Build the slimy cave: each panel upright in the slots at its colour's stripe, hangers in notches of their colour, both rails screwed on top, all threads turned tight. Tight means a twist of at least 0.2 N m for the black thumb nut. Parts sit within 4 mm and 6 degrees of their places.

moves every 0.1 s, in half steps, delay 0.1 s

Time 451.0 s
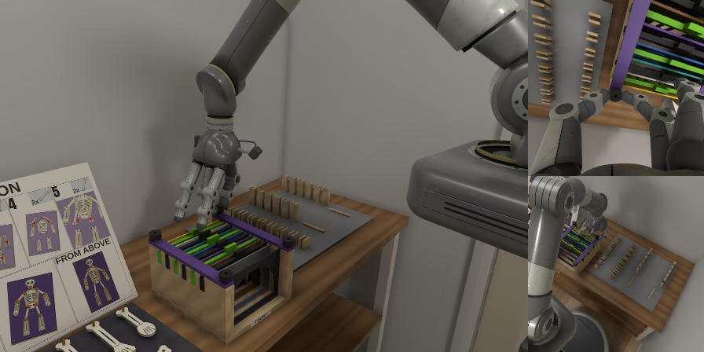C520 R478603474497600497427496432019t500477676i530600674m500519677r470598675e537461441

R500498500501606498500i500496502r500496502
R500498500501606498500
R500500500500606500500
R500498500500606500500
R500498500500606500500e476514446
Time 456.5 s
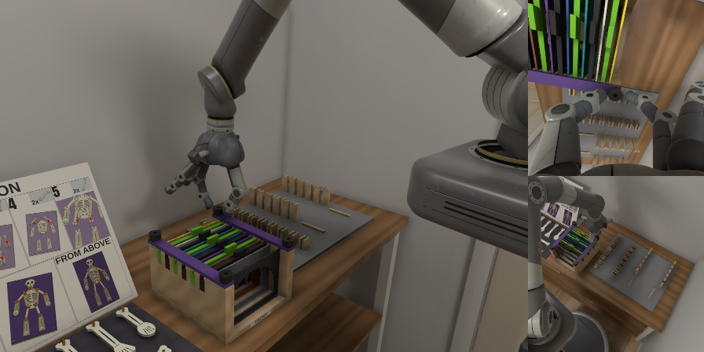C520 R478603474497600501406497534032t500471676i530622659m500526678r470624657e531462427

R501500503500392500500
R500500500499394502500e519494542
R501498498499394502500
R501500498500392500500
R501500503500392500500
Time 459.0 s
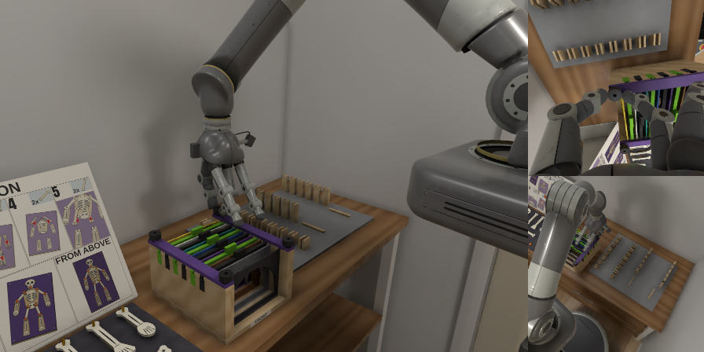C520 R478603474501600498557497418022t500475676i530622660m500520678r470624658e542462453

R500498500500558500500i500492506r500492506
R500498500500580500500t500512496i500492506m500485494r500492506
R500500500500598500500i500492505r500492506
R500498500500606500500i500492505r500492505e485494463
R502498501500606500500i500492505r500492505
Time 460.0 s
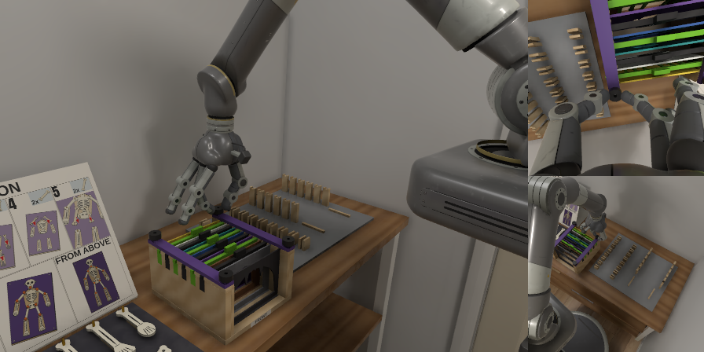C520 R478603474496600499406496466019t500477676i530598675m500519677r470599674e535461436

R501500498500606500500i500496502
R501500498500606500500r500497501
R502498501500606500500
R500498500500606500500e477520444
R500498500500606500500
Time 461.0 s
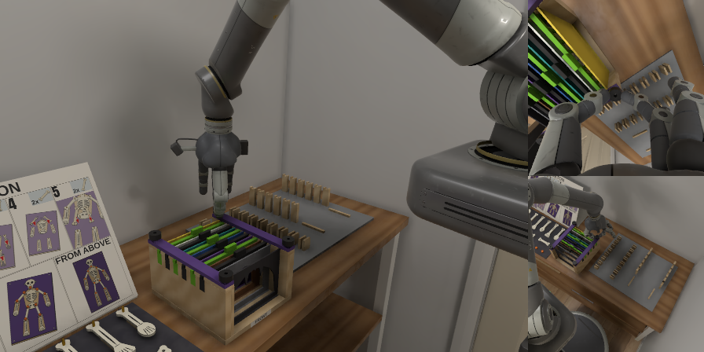C520 R478603474500600504502496600019t500477676i530595676m500519677r470594676e522473407

R503498499499606502500
R502498501500606500500e481544458
R500500500500606500500
R501498498500606500500
R501498498500606500500
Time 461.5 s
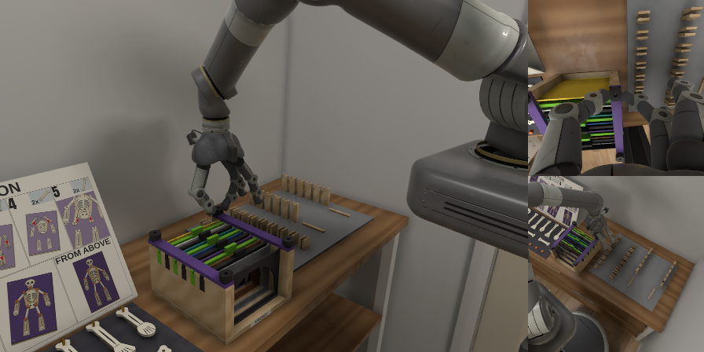C520 R478603474503600502591497541019t500477676i530595676m500519677r470594676e517485397

R500500500500606500500
R501498498500606500500e487546475
R502498501500606500500
R502498501500606500500
R503498499499606502500
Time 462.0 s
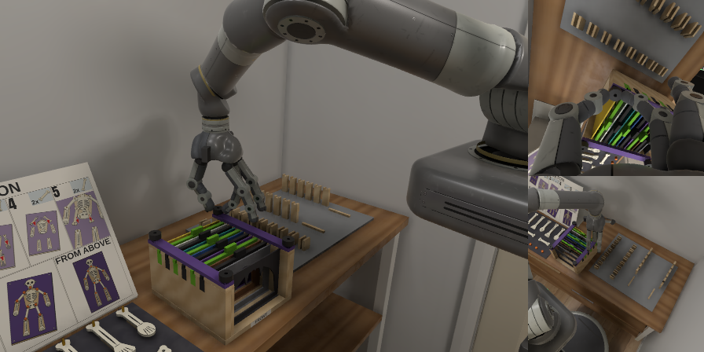C520 R478603474503600499583497444019t500477676i530595676m500519677r470594676e514497391

R501500498499604502500e492548480
R500500500500584500500
R500500500500560500500
R502500501500534500500
hold
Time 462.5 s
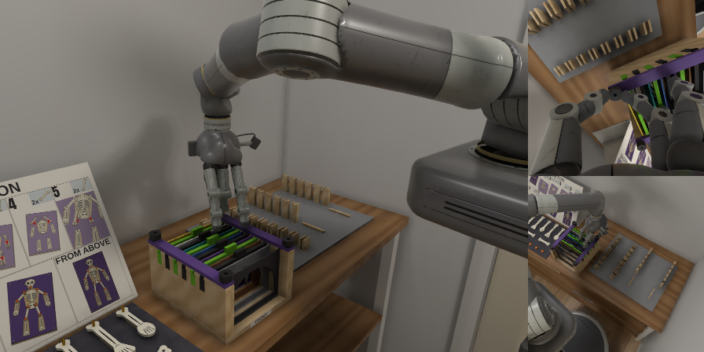C520 R478603474501600497530497405018t500477676i530595676m500518677r470594676e513506387

hold
Rt500508497m500489496
Rt500503499m500496499
Rt500499500m500501500
Rt500498500m500502500
Rt500497500m500503500
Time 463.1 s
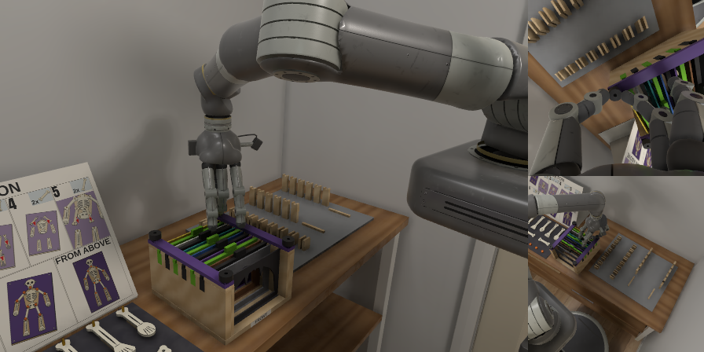C520 R478603474501600497529497404021t500476676i530595676m500520678r470594676e513506387

Rt500496500m500504500
Rt500495500i500515492m500506500r500514493
Rt500497500i500517491r500520489
Ri500517490r500522486
Ri500515490r500516489
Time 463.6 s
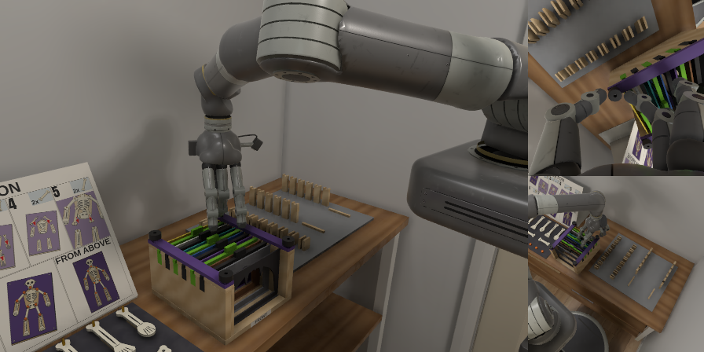C520 R478603474501600497528497404032t500471676i530608670m500526677r470608669e513506387

Ri500512491r500512491
R500498500i500511491m500501501r500508494
hold
Rr500502498
Ri500503497
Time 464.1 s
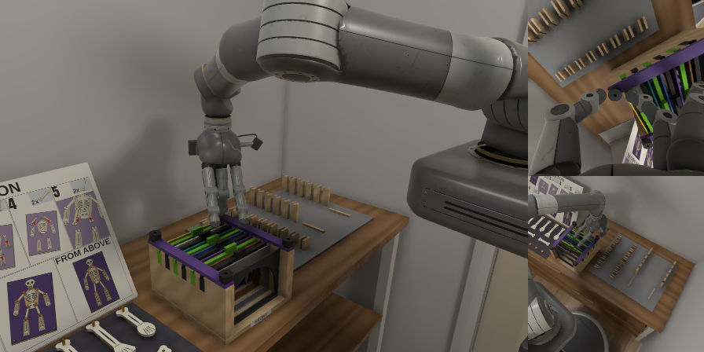C520 R478602474501600497528497404033t500471676i530622659m500527678r470624657e513506387

hold
Rr500503497
Ri500504496
hold
R500496500
R500484500
R500472500
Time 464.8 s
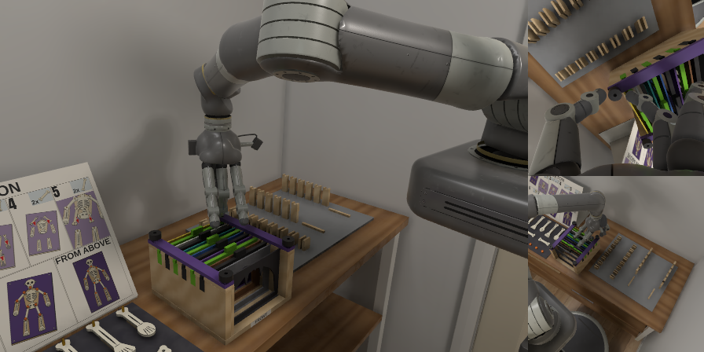C520 R478601474501600497529497404033t500471676i530622659m500527678r470622659e513505387

R503470499
R503476499
R500486500
hold
hold
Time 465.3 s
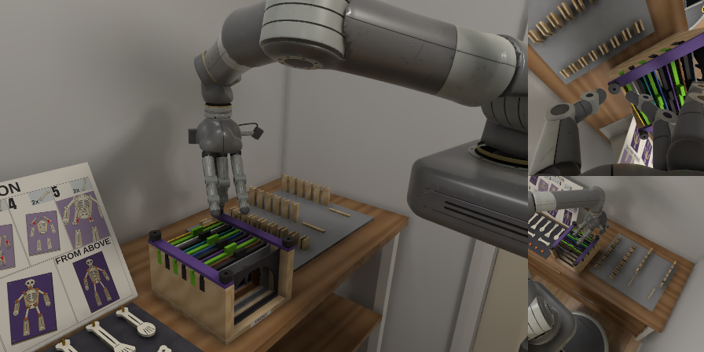C520 R478596474501600497529497404033t500471676i530622659m500527678r470623659e514502387

hold
Rt500497502i500502498m500503501
Rt500482505i500494504m500518504
Rt500459506i500482513m500537505
Rt500443500i500474516m500554500
Rt500451495i500481510m500543496
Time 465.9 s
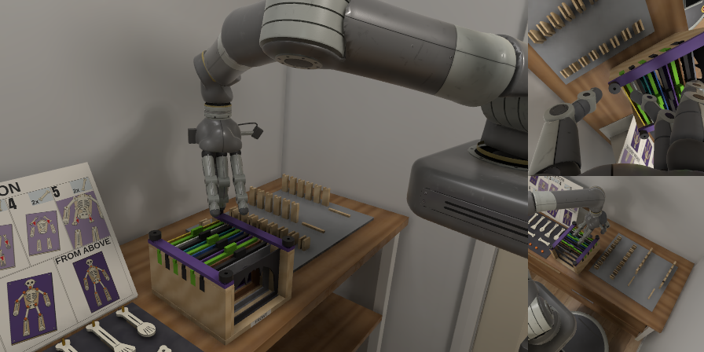C520 R478596474501600497529497404080t500448682i530608670m500551684r470623659e514502387

Rt500467493m500530494
Rt500485495
Ri500498499
hold
R500500500500492500500t500507499i500489501m500492500r500502498
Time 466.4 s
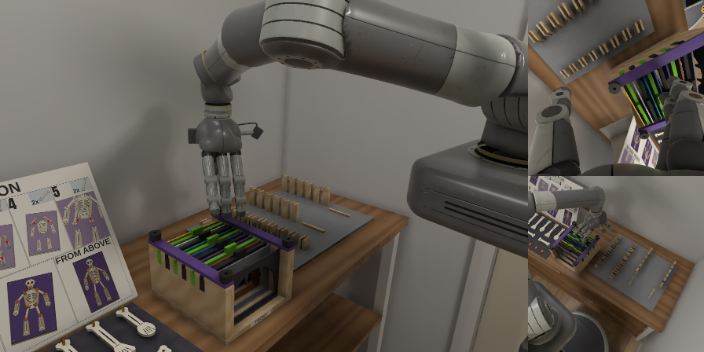C520 R478596474501600497529497404153t500408676i530592677m500590678r470623659e514502387

R500500500500476500500t500511500i500487501m500488500
R499500502500454500500t500511499i500487500
R499500502500428500500t500509499i500489500m500490499
R499498502500410500500t500508499i500489499m500490499e507464517
R499500502500402500500t500507500i500489500m500489500
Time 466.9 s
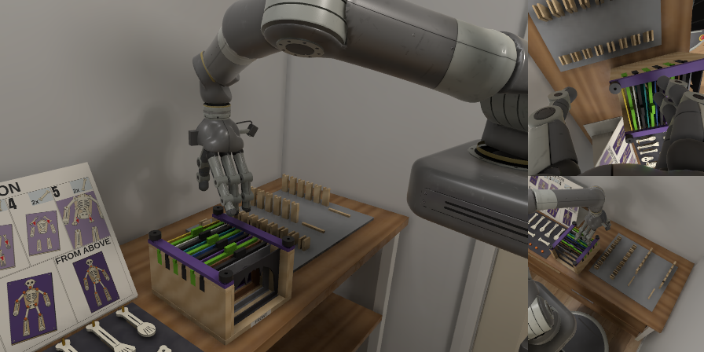C520 R478596474502600498573497432128t500422676i530573678m500573678r470622660e515495390

R499502502501402498500t500507500i500488500m500488500
R497500501500402500500t500507500i500487500m500487500
R497500501500402500500t500508500i500488500m500488500
R499498502500402500500t500508500i500488500m500488500
R499500502502402501500t500509499i500488500m500488500e514462520
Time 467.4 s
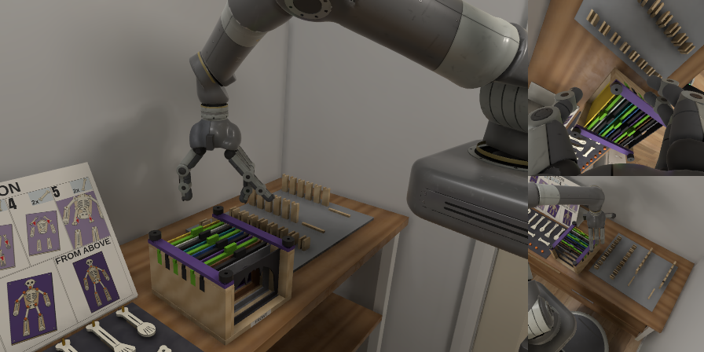C520 R478596474503600500599497511103t500431676i530556678m500557678r470622660e518483397

R499500502502402501500t500509500i500488500m500488500
R500500500500402500500t500510500i500488500m500488500
R499500502500402500500t500511500i500488500m500488500
R499500502500402500500t500511500i500488500m500488500
R499500502500402500500t500510500i500488500m500488500
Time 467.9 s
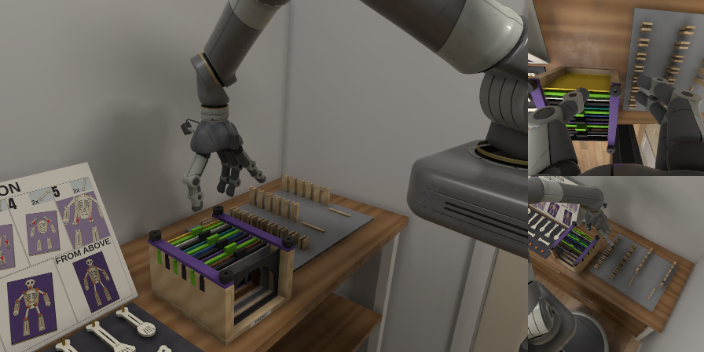C520 R477597475501600503541497591070t500445676i530537678m500538678r470622660e523472405

R499500502500402500500t500511500i500488500m500488500e518470535
R499500504500402500500t500512500i500490500m500489500
R499500502500402500500t500512500i500495500m500495500
R499498502502402501500t500512500i500496500m500496500
R501500503502402501500t500512500i500498500m500498500
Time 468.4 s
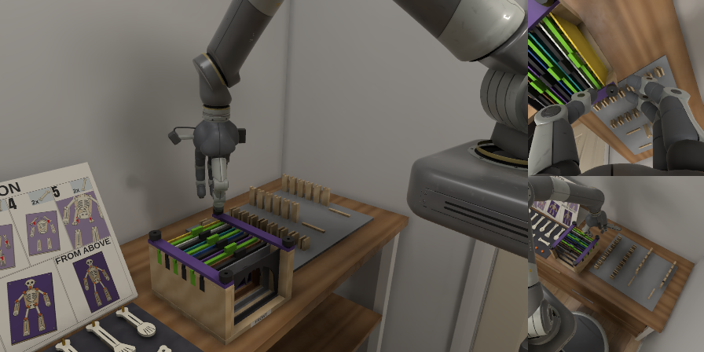C520 R477597475498600503458496591044t500459676i530525678m500526678r470622660e529464417

R501500503500402500500t500513500
R499500504501402498500t500503499i500497499m500497499
R497500503500400500500t500510497i500492498m500491498r500500499e518490542
R499502502500402500500t500502500i500499500m500499500r500503497
R499502504500402500500t500509498i500496499m500496499r500502499
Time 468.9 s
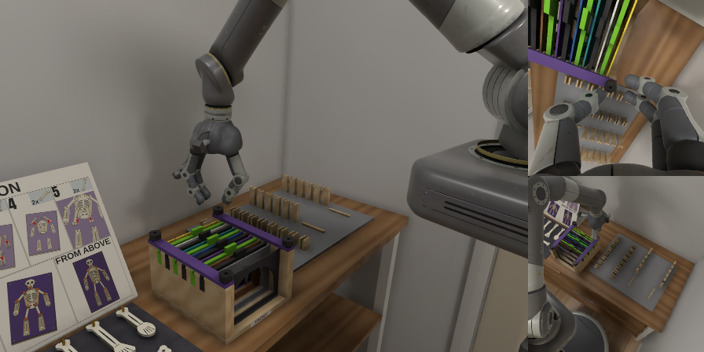C520 R476597476496600501401496510024t500473675i530519677m500519677r470619662e534460429

R499500504500408500500t500500501i500504501m500504501r500506495
R499502502500420500500t500501501i500504501
R500504500500438500500
R499504502500462500500r500501499
R499504502500480500500
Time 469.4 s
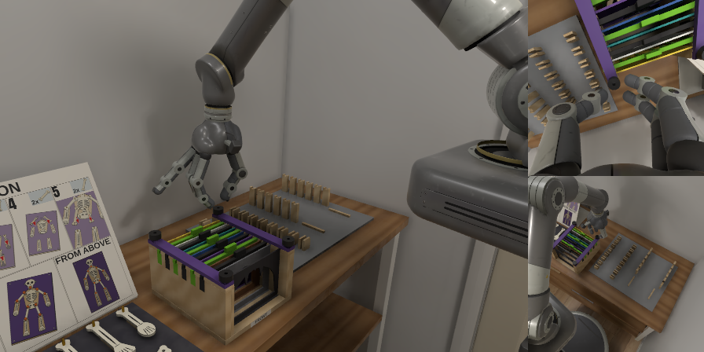C520 R476598477496600499416496446026t500474676i530523678m500523678r470625657e538459439

hold
hold
hold
hold
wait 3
R502512501499500497500
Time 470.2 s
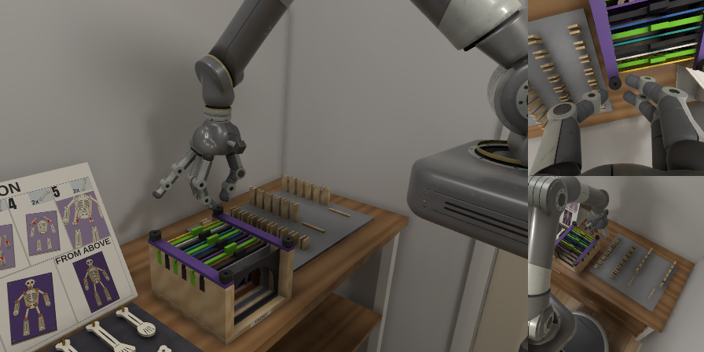C520 R476598477496600498418496443026t500474676i530523678m500523678r470625657e538460439

R502524501
R500528500
R500524500
R502514501
hold
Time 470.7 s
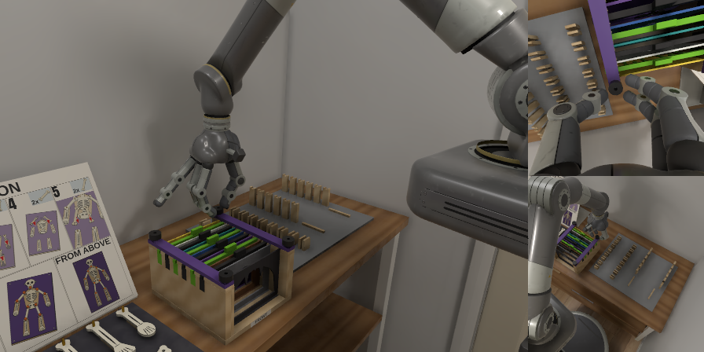C520 R476604477498600498418497443026t500474676i530523678m500523678r470625657e535463441

R500500500500498500500
hold
hold
hold
Rt500505500i500495500m500496500
hold
